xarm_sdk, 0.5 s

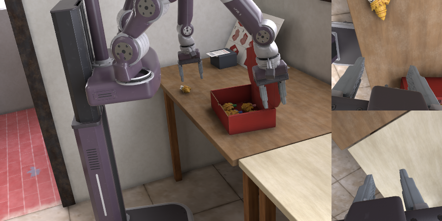R 486 -342 221, 13 -1 -99, 99 -7 13, 45. L 297 232 117, 5 0 -100, 100 -7 4, 76. Base. Camera 122 -1425 754, 2 90 -43, 99 -8 -11
right.set_servo_cartesian([485.9, -341.7, 220.9, 172.3, -0.2, 85.8])
right.set_gripper_position(408)
left.set_servo_cartesian([297.2, 231.7, 117.0, 177.4, -0.4, 85.8])
left.set_gripper_position(687)
base.move(0.0, 0.0, 0.0)

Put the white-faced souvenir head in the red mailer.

right.set_servo_cartesian([485.8, -341.7, 220.9, 172.3, -0.2, 85.8])
left.set_servo_cartesian([278.1, 292.7, 97.4, 178.0, -0.6, 104.9])
